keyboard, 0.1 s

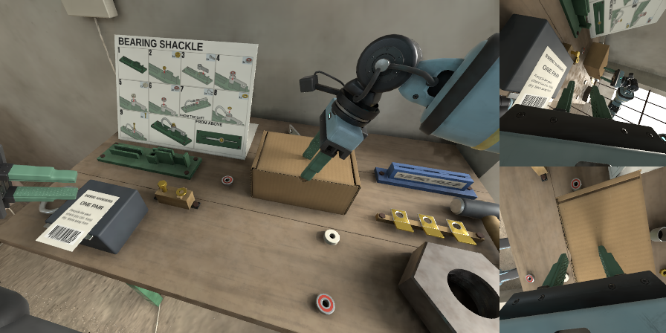R 122 297 318, -35 94 3, 24 6 97, 57. L -304 267 231, 84 43 32, 41 -90 14, 30. Base. Head 14 44. Camera 1214, 0 70 72, 100 0 0

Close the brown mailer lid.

R> r4
